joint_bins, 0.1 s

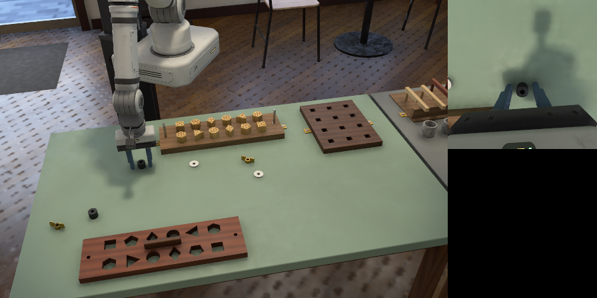R joints 74 47 110 0 22 -18, 194 -476 794, 0 0 -100, -84 -55 0, 42. Torso joints 531. Base. Camera 863 -1296 1642, -34 71 -62, 92 40 -4

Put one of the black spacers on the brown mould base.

128 128 128 128 128 128 31 128 128 128 128
